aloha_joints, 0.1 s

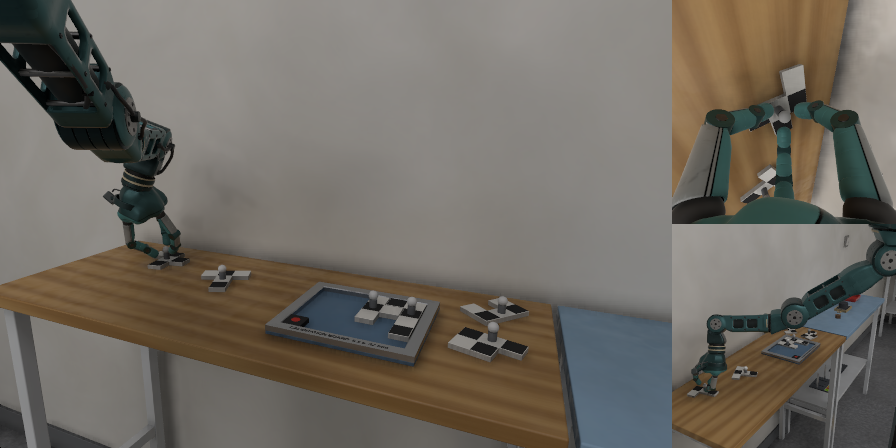R joints -7 50 38 22 -86 58, 672 84 39, 38 -18 -91, 49 -79 37, 29, tips 0 -23 152, 20 12 152, -19 11 152. Torso joints 680. Camera -274 -293 328, 97 0 -24, 0 -100 1
[-0.131, 0.866, 0.663, 0.376, -1.506, 1.009, 0.20, 0.000, -0.023, 0.152, 0.020, 0.012, 0.152, -0.019, 0.011, 0.152, 0.680]

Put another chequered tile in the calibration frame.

[-0.128, 0.878, 0.622, 0.378, -1.478, 0.994, 0.20, 0.000, -0.023, 0.152, 0.021, 0.012, 0.153, -0.018, 0.011, 0.152, 0.680]
